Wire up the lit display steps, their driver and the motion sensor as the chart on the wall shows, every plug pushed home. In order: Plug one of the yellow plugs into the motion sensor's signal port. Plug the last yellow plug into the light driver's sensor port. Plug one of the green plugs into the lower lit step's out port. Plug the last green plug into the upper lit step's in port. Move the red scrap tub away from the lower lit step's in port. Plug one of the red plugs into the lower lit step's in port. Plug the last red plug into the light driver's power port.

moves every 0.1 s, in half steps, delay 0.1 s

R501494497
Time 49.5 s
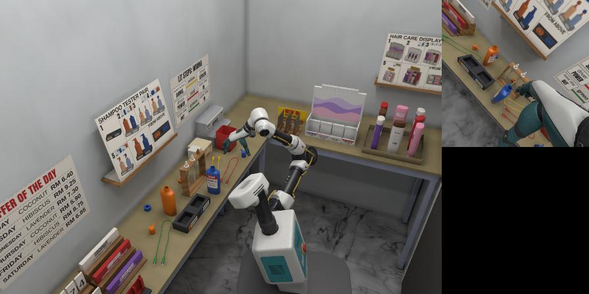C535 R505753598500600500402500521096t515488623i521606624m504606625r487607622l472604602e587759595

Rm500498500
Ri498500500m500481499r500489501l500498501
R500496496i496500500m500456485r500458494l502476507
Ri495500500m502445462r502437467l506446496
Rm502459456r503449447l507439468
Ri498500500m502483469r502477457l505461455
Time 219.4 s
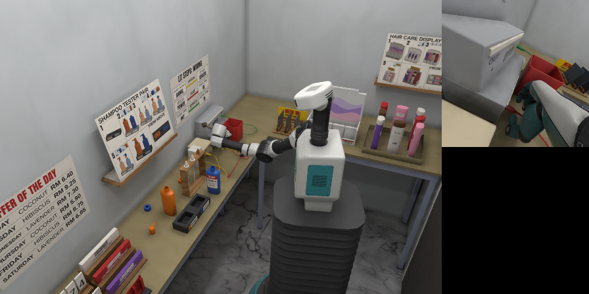C535 R483809707482596521545490589015t518526606i517568607m506544569r490541560l478540555e547774627

Rl500500502
Rr500500502
Rr500500501
R499492492500496500500r500500501
R495476470498482501500
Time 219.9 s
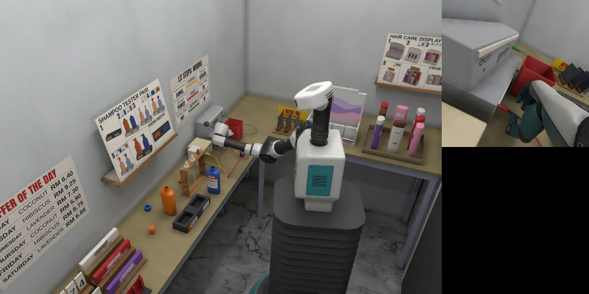C535 R485808706482596520545490589013t517527606i517568608m506543574r490540565l478540559e549775628

R490462444498462501500
R492464426496446501500
R498476420496436500500
R505488411496432500500l501500501
R511492402496430500500
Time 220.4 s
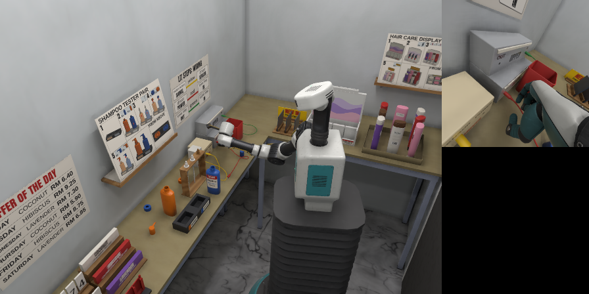C535 R484802693476597511513492599013t517527606i517568608m506543574r490540566l478540559e563780629

R515498392494430500500
R516500389493432498500
R518506389495432498500
R521508390495430498500
R524512397495432498500
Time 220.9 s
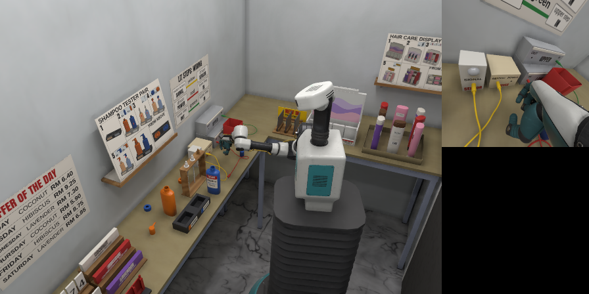C535 R487802666476597494456495590013t517527606i517568608m506543574r490540566l479539560e588779636

R523516408495436498500
R520520422495444498500
R519522435495454498500
R516522451497468499500
R514522463497482499500
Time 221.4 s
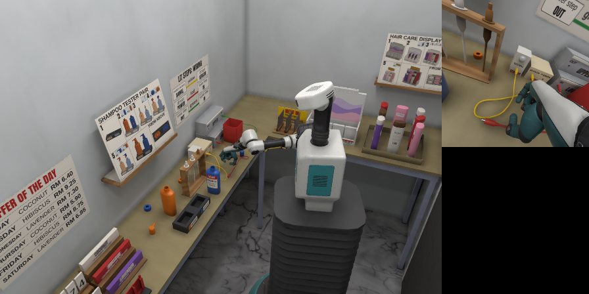C535 R494807645485597481418499557013t517527606i517568608m506543574r490540566l479539560e602767644

R509514478500492500500
hold
R499498498500498500500
hold
hold
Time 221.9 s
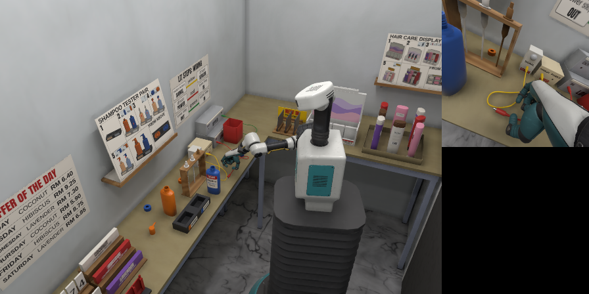C535 R496810640487597479413499549013t517527606i517568608m506543574r490540566l479539560e605767643

hold
hold
R497498497
R497500497
R497500497
hold
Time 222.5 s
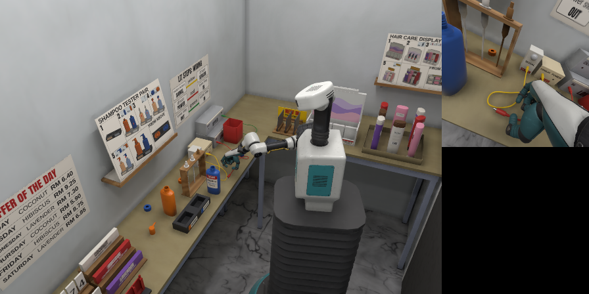C535 R496810640487597479413499549013t517527606i517568608m506543574r490540566l479539560e605768643

hold
hold
R492514479t500501500i500499500
R489532464t500504499i500496499m500500499r500500498l500500499
R489540464t500501500i500499500m500501500r500500499
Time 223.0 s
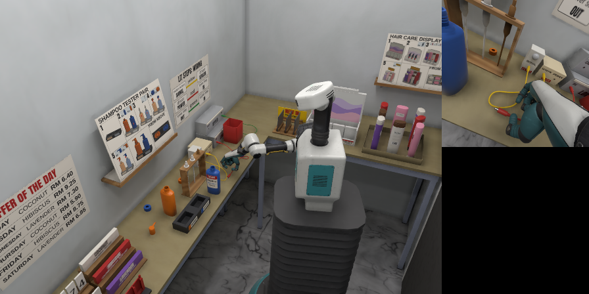C535 R495813638487597479413500549013t517527606i517567608m506543574r490540566l479539560e604772640

R493536481t500504499i500496499m500500498r500500498l500500499
R498524494t500499500i500499500m500500501r500500501l500499500
R503512497t500503499i501495499m500500499r500500499l500500499
R512502491t500499500i500499500m500500501r500500501l500500501
R519500487t501504499i501496499m500500499r500501499l500500499
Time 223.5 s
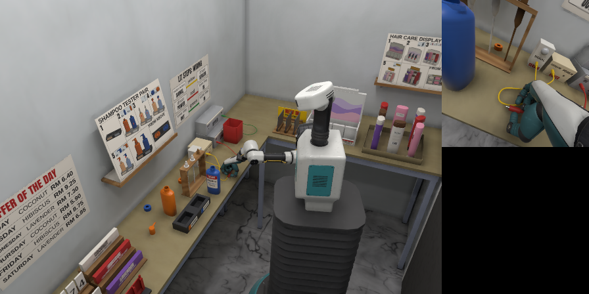C535 R495819634488597479413500549007t517530605i518562607m507543573r490540565l479539558e602784627

R519502487t500500501i499502501m500500501r500500501l500500501
R512504491
R504506494
R501508497
R499506498
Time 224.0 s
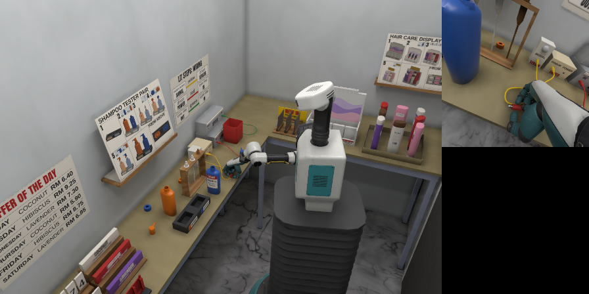C535 R498821632487597479413499549008t518531606i518564607m507543574r490540566l478539559e606783627

Ri500500501
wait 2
R501502497t500505500i500496501
R501500497
Ri500501501
hold
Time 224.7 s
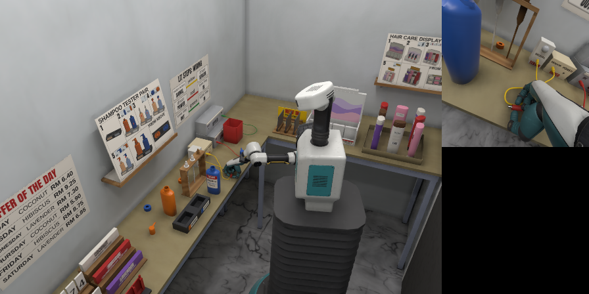C535 R498821633487597479413499549003t517534606i518561607m507543574r490540566l478539559e606784626

hold
Rt500497500i500500501
Rt500500498i500496499m500500499r500500499l501500499
Rt500502500i500496501m500500501r500500501l501500500
Ri500496501m500500501
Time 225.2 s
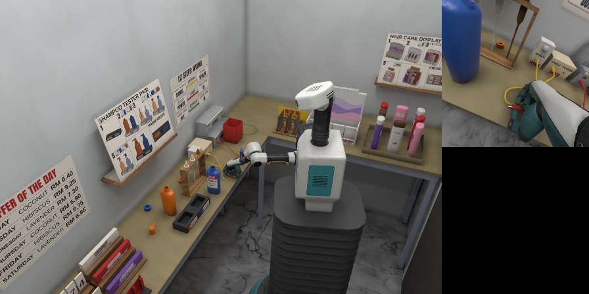C535 R498821632487597479413499549003t517534606i518562607m507543574r490540566l478539559e606783626

Rt500499501i500501501r500500501
Rt500503498i500497499m500500499r500500499l500500499
Rt501507496i501494497m500500497r500500497l500500497
Rt501509495i501492496
Ri502491496m500500497r500500497l501500497
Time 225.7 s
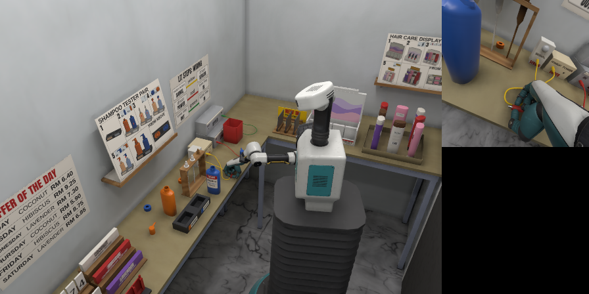C535 R498821632487597479413499549000t518537605i518560607m507543573r490540565l479539558e606783627

Rt502513493i503487493m500500497r500500497
Rt502514492i503486492m500500497r500500497l501501498
R499498496i501486492m500500497r500500497l500500498
Rt501515491m500500497r500500497l500500498
Ri503486492m500500497l500500498
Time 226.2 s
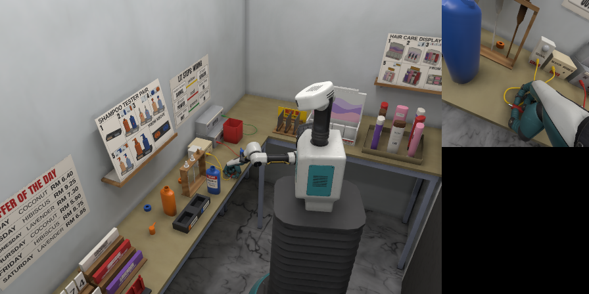C535 R498821632487597479413499549000t518538605i519558607m507543568r490540561l479540554e606784626

Rm500500497r500501498l500501498
hold
Rm500501498r500501498l500501499
hold
R499496498
R499488498t501513492i503486492m500501499r499502499l500501499
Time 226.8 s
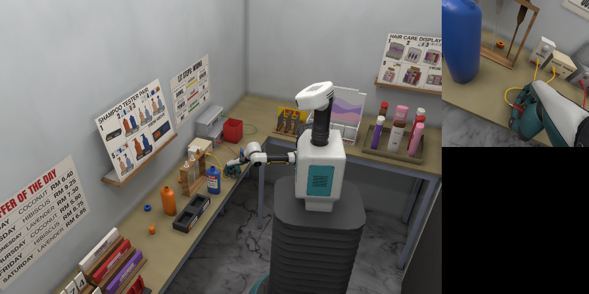C535 R498821632487597479413499549000t518538605i518559607m507544564r491541557l479541552e606784626

R499480496
R494474489t501513493i503487493
R490478480
R485484465r500501500
R481494454
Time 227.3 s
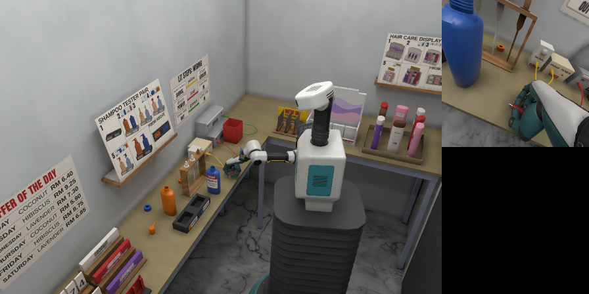C535 R497817631488597479413499549000t518538605i518558607m507545563r490542556l478542551e605784627

R481504454t501512493
R483514461
R489518476
R495516487
R499510496
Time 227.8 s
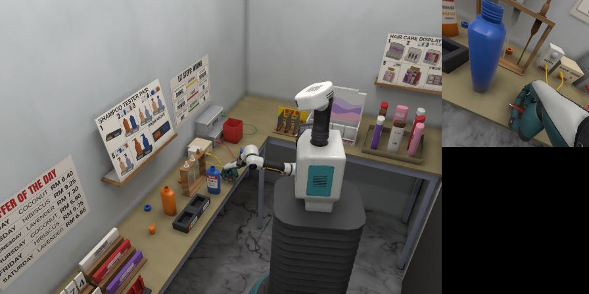C535 R494819621488597479413500549000t518538606i518558608m507545563r490543556l478542551e598795609

R499506498
hold
hold
hold
Rt501508496i502492496
Rt500501499i500498499
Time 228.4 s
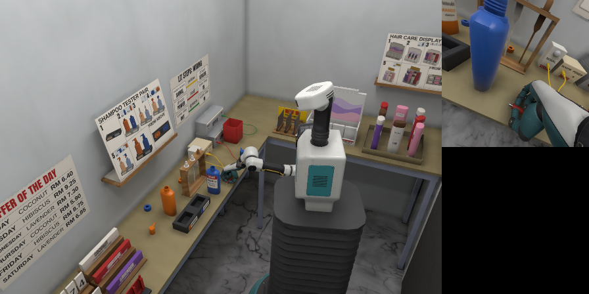C535 R493821621488597479413499549000t518538606i518558608m507545563r490543556l478542551e597796607

Rt500498500i500502500
Rt500496500i499504500
Rt500493501i499507500m500499502r500499501l500499501
Rt500492502i499506500m500499505r500500503
Rt499494501i499503500m500498507r500499504l501498505
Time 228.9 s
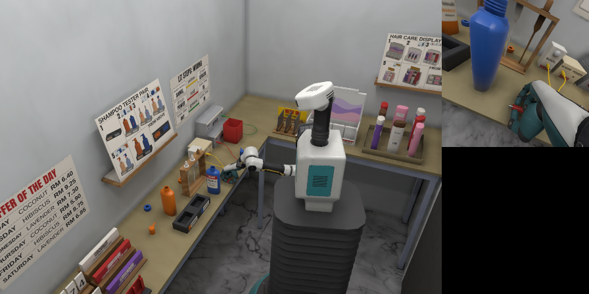C535 R493821621487597479413499549005t518534606i518563608m507545563r490543556l478542551e597796607

Rm500499507r500497505l500499504
Rt500500499m500500506r500498506l501499506
hold
R500496500r500501503l501499503
R500498506r500500502
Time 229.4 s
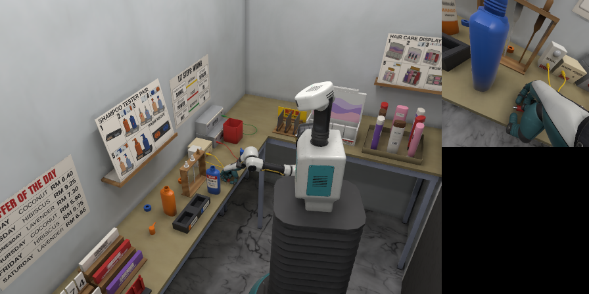C535 R493821621487597479413499549011t518529606i517566608m507544573r490540564l479539558e598796607

R501498508l500500501
R500502504
R500502500m499500501
R499502498
hold
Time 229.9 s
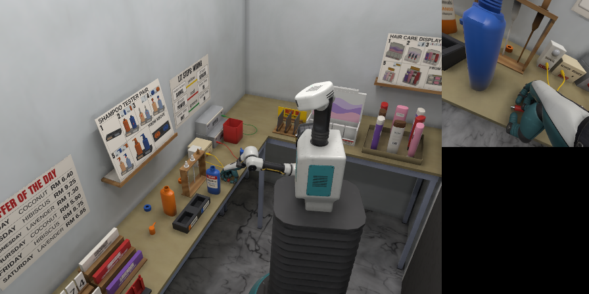C535 R493821623487597479413499549011t518529606i517566608m506544574r490540566l479539559e598795609

Rt499499501
hold
Rt499503501i500497500
Rt500504500i501495500
Rt500504500
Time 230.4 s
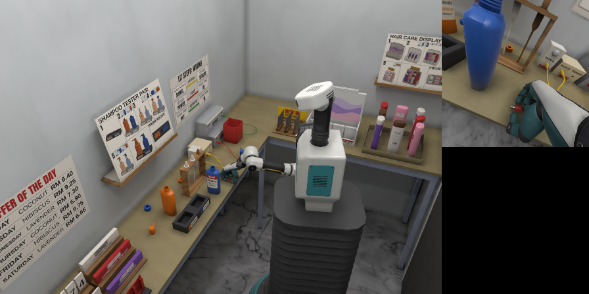C535 R493821623487597479413499549010t518529606i517565608m506544574r490540566l479539559e598795609

R499500498t500503500i501495500
Ri500495500
Rt500502500i500495500
Rt500497500i501495500
Rt500500499i500498498
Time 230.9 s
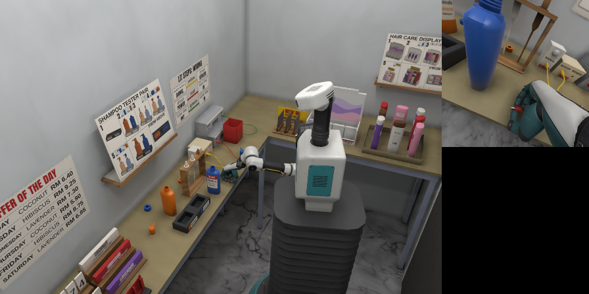C535 R494821623487597479413499549003t518533606i518558608m506544574r490540566l479539559e598795609

Rt501505498i501495497m500500497r500500497l500500498
Rt501510496i501494496l501500497
Rm501500497r500500497
Ri501493497m501500497r500500497l501501497
Rt500504499i501496499m500500497r500500497
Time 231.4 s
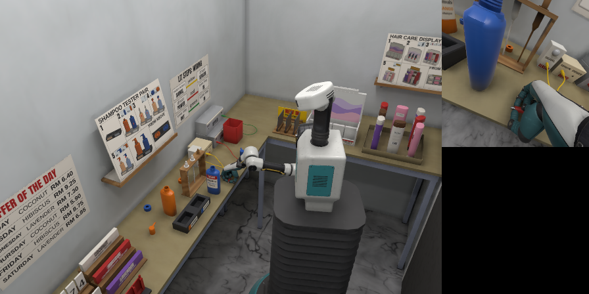C535 R494821623488597479413499549000t518534605i519556607m506544571r490540563l479539557e598795609

Rt500503499i500497499m500500497r500500497l500500498
Rt500502499i500498499m500500499r500500499l500500499
Rt500500499i500499499m500500501r500500501l500500501
Rt500498500i500501500m500500502
Rt500496501i500503499
